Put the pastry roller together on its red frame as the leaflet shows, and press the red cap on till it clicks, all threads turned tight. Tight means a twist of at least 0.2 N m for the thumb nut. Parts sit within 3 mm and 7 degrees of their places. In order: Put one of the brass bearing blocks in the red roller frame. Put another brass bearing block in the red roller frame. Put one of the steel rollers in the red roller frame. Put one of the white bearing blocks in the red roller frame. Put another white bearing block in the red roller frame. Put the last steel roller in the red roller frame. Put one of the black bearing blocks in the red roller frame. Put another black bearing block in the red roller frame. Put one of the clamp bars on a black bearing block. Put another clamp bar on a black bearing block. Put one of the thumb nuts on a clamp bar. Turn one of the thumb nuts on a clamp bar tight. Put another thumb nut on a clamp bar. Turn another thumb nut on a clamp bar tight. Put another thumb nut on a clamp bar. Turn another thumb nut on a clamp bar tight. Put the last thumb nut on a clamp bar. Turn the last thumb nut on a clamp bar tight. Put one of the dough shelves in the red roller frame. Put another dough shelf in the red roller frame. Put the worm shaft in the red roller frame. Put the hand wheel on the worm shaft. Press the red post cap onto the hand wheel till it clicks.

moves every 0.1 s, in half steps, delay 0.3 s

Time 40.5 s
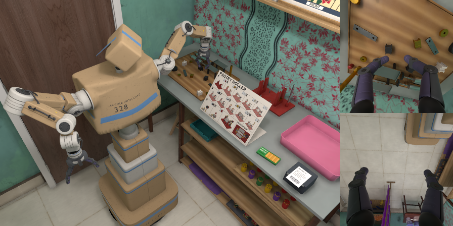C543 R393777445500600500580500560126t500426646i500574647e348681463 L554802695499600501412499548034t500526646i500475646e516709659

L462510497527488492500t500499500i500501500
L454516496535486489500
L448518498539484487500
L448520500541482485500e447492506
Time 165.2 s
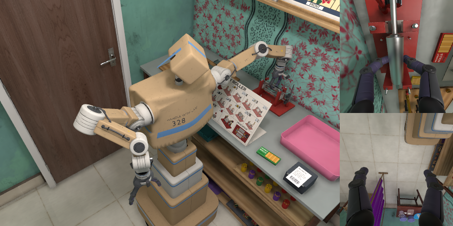C543 R468777418500600500580500560126t500426646i500574647e422681437 L670803634500600499419500442026t500521645i500479646e621718611

hold
L494500502
L494508502498500498500
L496510502
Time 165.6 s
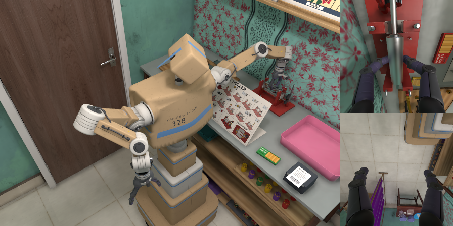C543 R468777418500600500580500560126t500426646i500574647e422681437 L670804634500600499419500441026t500521645i500479646e621719612

L496506502
L494502502
L496500500
L496498500
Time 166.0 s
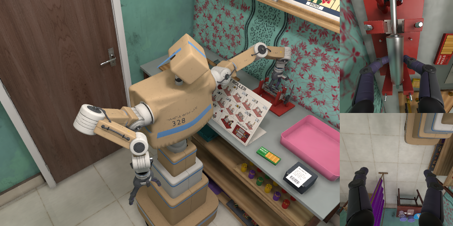C543 R468777418500600500580500560126t500426646i500574647e422681437 L670807634501600498419500442026t500521645i500479646e620720612

hold
hold
hold
hold
hold
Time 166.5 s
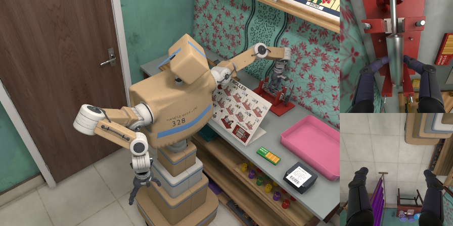C543 R468777418500600500580500560126t500426646i500574647e422681437 L670808634501600499419500441026t500521645i500479646e620721612

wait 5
L496500500t500480492i500530486
Lt500498499i500503499
L496498500t500502500i500498500
Lt500504500i500497500
Lt500507500i500494500
Lt500507501i500494500
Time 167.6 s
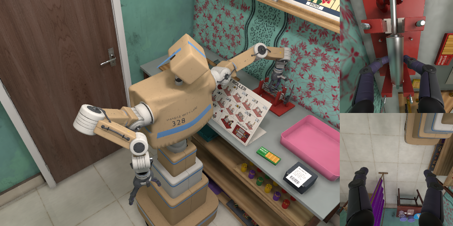C543 R468777418500600500580500560126t500426646i500574647e422681437 L670808634501600499419500441028t500522645i500478646e620721613

Lt500504501i500496500
hold
L496488500
L496468500
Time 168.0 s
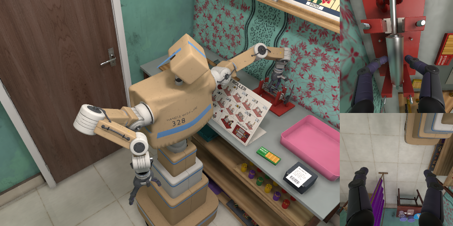C543 R468777418500600500580500560126t500426646i500574647e422681437 L670808634501600499419500442042t500529646i500471647e620721612

L494452502
L490444505
L477444514
L458450529500502500500
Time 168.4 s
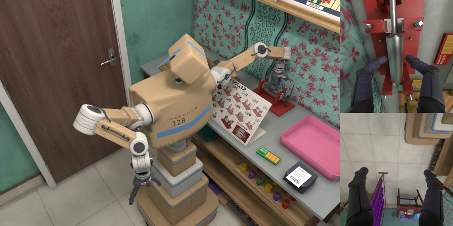C543 R468777418500600500580500560126t500426646i500574647e422681437 L670804634501600499419500441043t500530646i500470647e620718613

L434460547500504500500e444456544
L413474563500504502500
L406486567500504502500
L415494561500504500500
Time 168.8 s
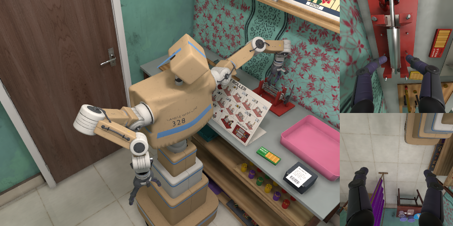C543 R468777418500600500580500560126t500426646i500574647e422681437 L664793639501600499418501442043t500530646i500470647e612709619

L432498549500504500500
L451500534
L470500520
L485498507
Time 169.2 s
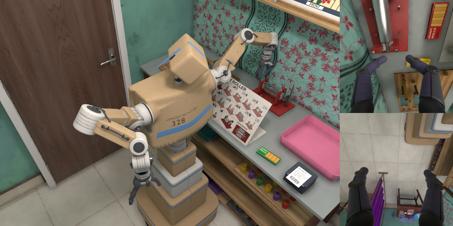C543 R468777419500600500580500560126t500426646i500574647e422681437 L648791651501600499417501445043t500530646i500470647e600705626

hold
hold
hold
hold
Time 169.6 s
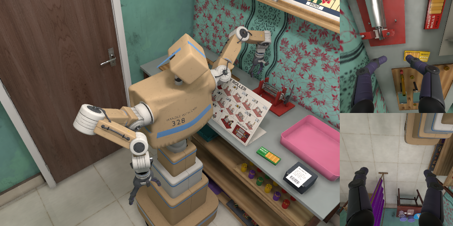C543 R468777418500600500580500560126t500426646i500574647e422681437 L641792656501600499416500446043t500530646i500470647e595705629

hold
L500498500
hold
L498496500
L498496500500502500500
hold
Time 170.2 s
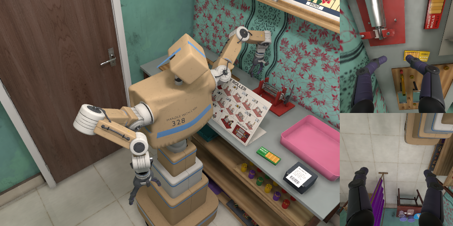C543 R468777418500600500580500560126t500426646i500574647e422681437 L641792656501600499416500445043t500530646i500470647e595705629

L496498500500500500500
B495499500
L498496500 B486497500
B474494500
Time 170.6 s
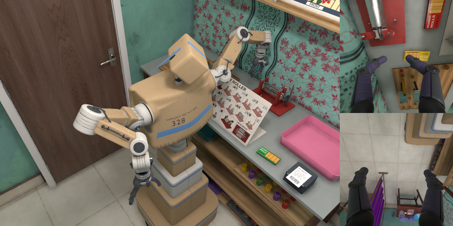C543 R468777418500600500580500560126t500426646i500574647e422681437 L642792656501600499416500446043t500530646i500470647e595705629

B463491500
B455489500
B446487500
B440486500
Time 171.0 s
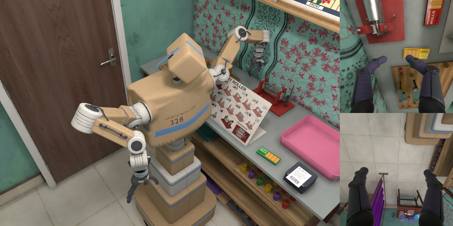C543 R464777422499600500580500560126t500426646i500574647e417681441 L637792659500600499416500446043t500530646i500470647e590705633

B436485500
B436485500
B437485500
B440486500
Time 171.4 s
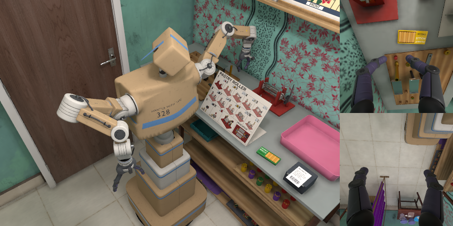C543 R446777437500600500580500560126t500426646i500574647e399681456 L619792674500600499416500446043t500530646i500470647e573705648

B444487500
B452489500
B460491500
B471493500
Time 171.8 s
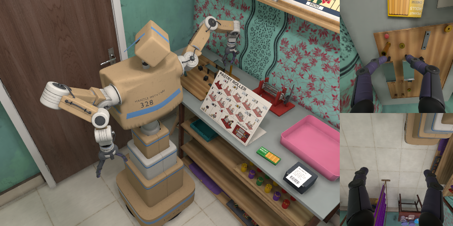C543 R422777457500600500580500560126t500426646i500574647e374681477 L595792694501600499416500446043t500530646i500470647e547705669

B483496500
hold
hold
hold
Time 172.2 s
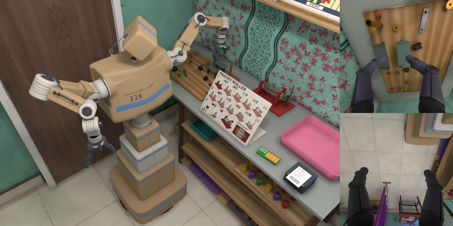C543 R409777467500600500580500560126t500426646i500574647e364681485 L583792705501600499416500446043t500530646i500470647e537705677

hold
hold
L479506512t500499500i500501500
L460520527500502500500t500490498i500514497
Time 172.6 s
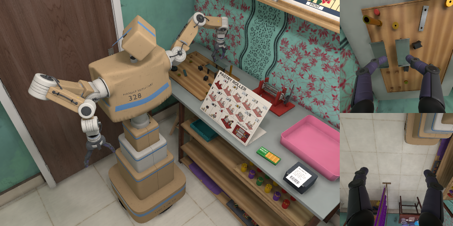C543 R409777467500600500580500560126t500426646i500574647e364681486 L583792704500600499416500446043t500530646i500470647e537705678

L436534547500504500500t500496500i500504500
L419544560500506500500t500488497i500517495
L408550565t500502501i500497501
L410548565502504500500
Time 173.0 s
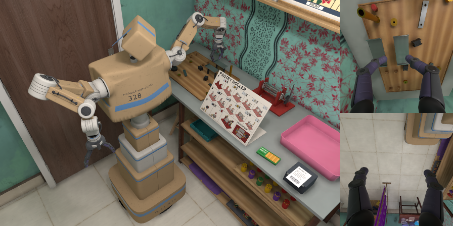C543 R409777467500600500580500560126t500426646i500574647e364681486 L579794707500600499416500446037t500527646i500473646e534706679

L428542552502504500500
L449536536502504500500i500496501
L468530522t500501500
L481526511
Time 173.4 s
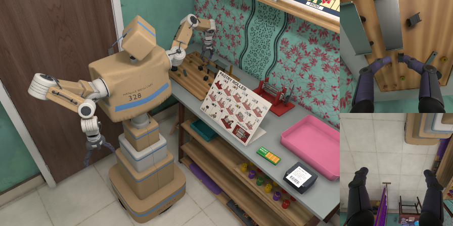C543 R409777467500600500580500560126t500426646i500574647e364681486 L559807722500600499414500450031t500524646i500477646e523713686

L494520504
L498514502
L498510500
L498506500
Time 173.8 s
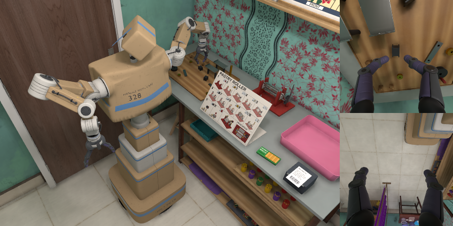C543 R409777467500600500580500560126t500426646i500574647e364681486 L553814726500600499413500451034t500526646i500475646e522718687

hold
hold
hold
L500512498500504500500
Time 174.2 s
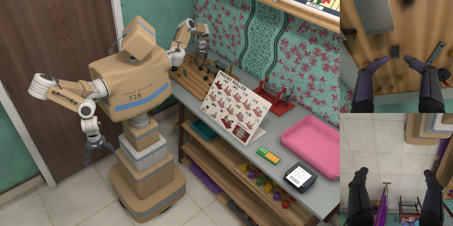C543 R409777467500600500580500560126t500426646i500574647e364681486 L553816727500600500413500451034t500526646i500475646e522719687

L502528498500508500500
L502528500502508500500
L500522500
L500514498
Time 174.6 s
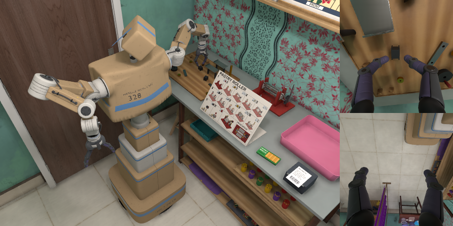C543 R409777467500600500580500560126t500426646i500574647e364681486 L554819726500600500412500453034t500526646i500475646e523722687

L498510500500500500500
hold
hold
hold
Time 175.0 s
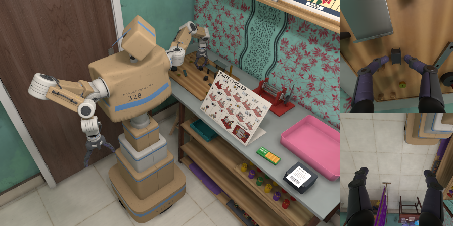C543 R409777467500600500580500560126t500426646i500574647e364681486 L554824727500600500411500455034t500526646i500475646e524725687

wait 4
Lt500488500i500512500
L498498500
Lt500496499i500505499
Lt500487494i500521491
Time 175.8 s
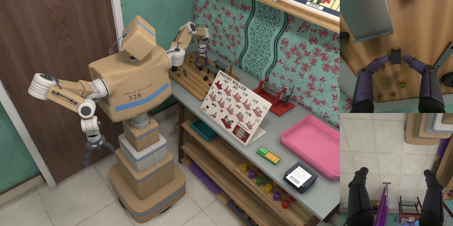C543 R409777467500600500580500560126t500426646i500574647e364681486 L554824727500600500411500455030t500523646i500477647e524725687

Lt500474486i500538478
Lt500466480i500546468
L498486500i500544469
L498466500i500545469
L498446498
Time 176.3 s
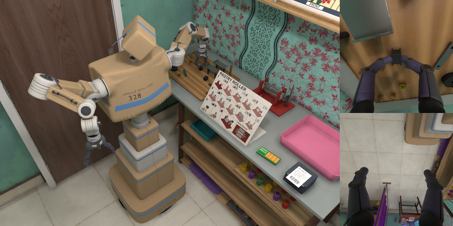C543 R409777467500600500580500560126t500426646i500574647e364681486 L554824727500600500411500455017t500517645i500484646e524725687

L502428494500502500500
L513418485498510500500
L530416472498522500500
L549420460500532500500
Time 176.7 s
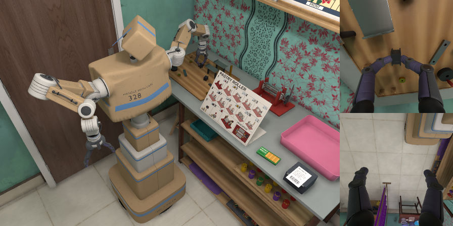C543 R409777467500600500580500560126t500426646i500574647e364681486 L554816727500600501411500455016t500516645i500483646e523721687

L565428445500542500500
L575432436498550500500
L578436432498552500500
L573444438498550500500e548458458
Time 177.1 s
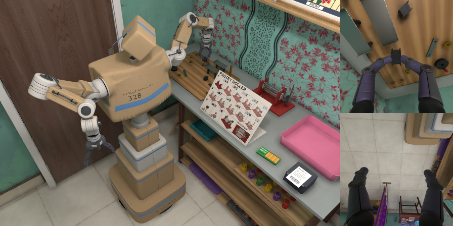C543 R409777467500600500580500560126t500426646i500574647e364681486 L564797718500600501403500477016t500516645i500483646e526705682

L562454447498542500500
L547462460498532500500
L532472471498522498500
L517482485500514498500
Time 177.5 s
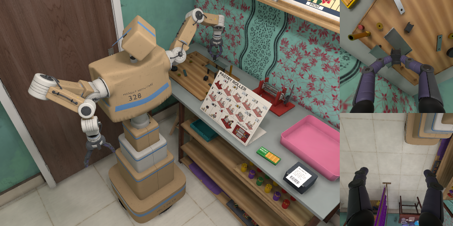C543 R409777467500600500580500560126t500426646i500574647e364681486 L580785705499600501401499512016t500516645i500483646e535696674

L506490495
hold
hold
hold
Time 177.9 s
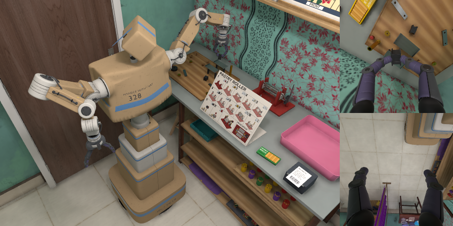C543 R409777467500600500580500560126t500426646i500574647e364681486 L585782701500600501403500524016t500516645i500483646e538694671

hold
hold
L496496502
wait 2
L496496500
hold
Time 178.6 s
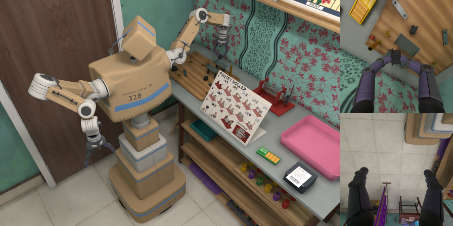C543 R409777467500600500580500560126t500426646i500574647e364681486 L585782701500600500403500524016t500516645i500483646e539694671

hold
B503501500
B509502500
B516503500
B524505500
B530506500
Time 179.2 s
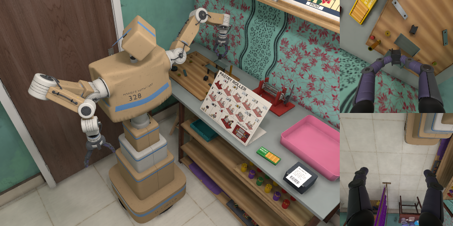C543 R410777466500600500580500560126t500426646i500574647e365681485 L586782701500600500403500524016t500516645i500483646e540694670

B535507500
B541509500
Lt500469482i500546468 B545510500
B549510500
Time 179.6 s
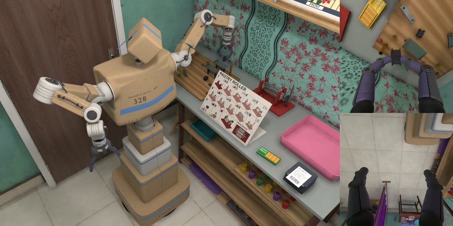C543 R418777459500600500580500560126t500426646i500574647e371681479 L594782693500600500403500524016t500516645i500483646e546694664

B550510500
B552511500
B554511500
B552511500
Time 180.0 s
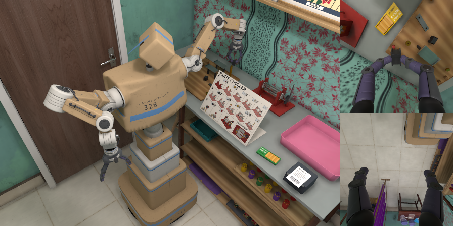C543 R436777444500600500580500560126t500426646i500574647e390681463 L612782678500600500403500524016t500516645i500484646e565694648

B551511500
B548510500
B545509500
B541509500
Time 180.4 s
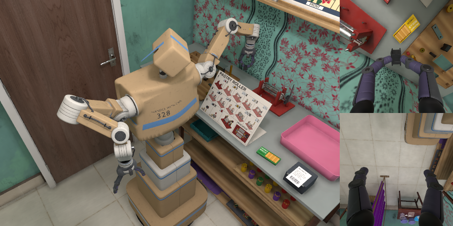C543 R451777431500600500580500560126t500426646i500574647e403681451 L627782665500600501403500524016t500516645i500484646e578694636

B536508501
B531506501
B525505500
B517504500
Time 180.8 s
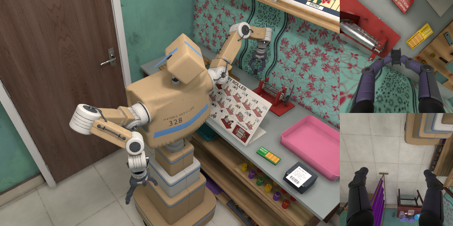C543 R467777417500600500580500560126t500426646i500574647e421681436 L643782651500600501403500523016t500516645i500484646e596694621

B510502500
hold
hold
hold
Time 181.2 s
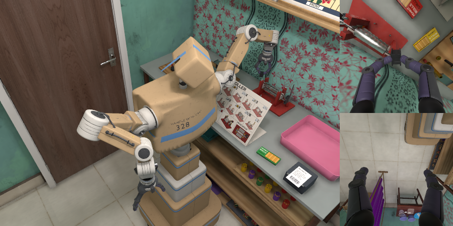C543 R474777411500600500580500560126t500426646i500574647e427681430 L649782646500600501403500523016t500516645i500484646e602694615

hold
L517498483500512500500
L539498467500526500500
L565498447500542500500
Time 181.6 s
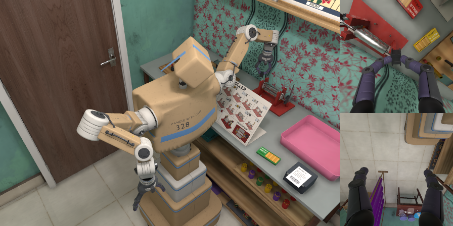C543 R473777412500600500580500560126t500426646i500574647e427681430 L649782646500600500403500523016t500516645i500484646e602694615

L584498431500554500500
L593498423500560500500
L588500425500560498500
L569506441498548498500
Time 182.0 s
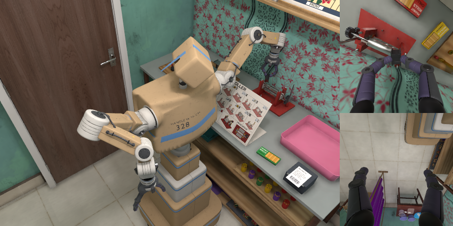C543 R473777412500600500580500560126t500426646i500574647e428681430 L662782635500600501414499550016t500516645i500484646e612695608

L552512456498536498500
L530518476498522498500
R496498502 L513522489
L502520496500502498500
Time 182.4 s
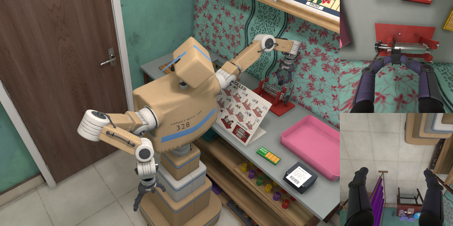C543 R473777411500600500580500560126t500426646i500574647e427681430 L678784622499600500438499578016t500516645i500484646e624700597

L498514500
L496508500
L496506500
hold
